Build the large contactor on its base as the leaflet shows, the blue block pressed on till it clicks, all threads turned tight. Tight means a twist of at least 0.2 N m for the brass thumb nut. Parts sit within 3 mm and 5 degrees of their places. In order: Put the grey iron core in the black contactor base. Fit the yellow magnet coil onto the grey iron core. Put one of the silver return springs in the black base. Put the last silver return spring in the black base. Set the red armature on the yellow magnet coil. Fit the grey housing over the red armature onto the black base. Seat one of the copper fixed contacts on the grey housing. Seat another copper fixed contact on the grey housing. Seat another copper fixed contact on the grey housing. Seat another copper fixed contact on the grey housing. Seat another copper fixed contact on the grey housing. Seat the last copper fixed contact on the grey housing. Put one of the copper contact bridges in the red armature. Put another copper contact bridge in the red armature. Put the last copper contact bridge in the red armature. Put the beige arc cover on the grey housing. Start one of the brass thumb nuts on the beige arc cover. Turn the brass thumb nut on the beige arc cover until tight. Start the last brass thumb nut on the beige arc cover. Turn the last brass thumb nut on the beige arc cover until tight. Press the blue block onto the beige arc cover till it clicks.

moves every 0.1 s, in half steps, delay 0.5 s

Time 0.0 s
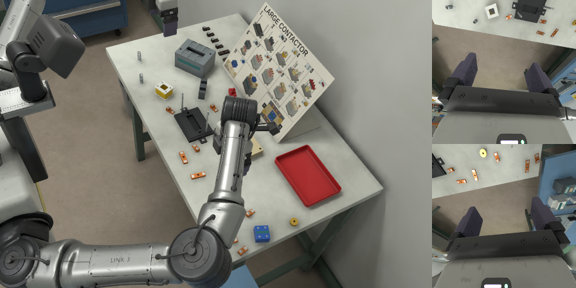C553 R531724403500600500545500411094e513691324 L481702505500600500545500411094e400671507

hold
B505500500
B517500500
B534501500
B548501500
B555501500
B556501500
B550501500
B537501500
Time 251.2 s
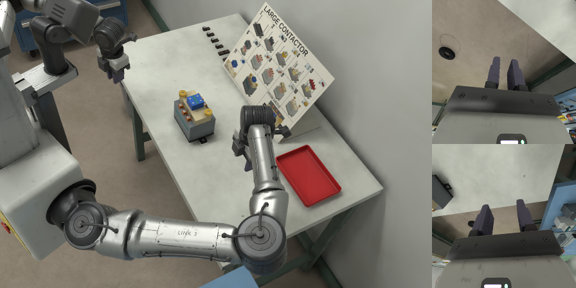C553 R545747419500600500547500412046e544702337 L442756498500600500574500433018e365699524

hold
hold
hold
hold
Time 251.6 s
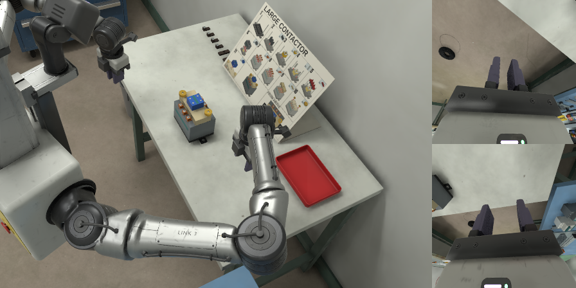C553 R545747419500600500547500412046e544701337 L442756498500600500574500433018e365699524

hold
hold
hold
hold
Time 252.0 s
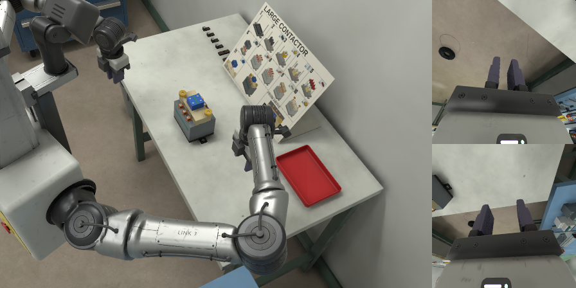C553 R545747419500600500547500412046e544701337 L442756498500600500574500433018e365699524

done
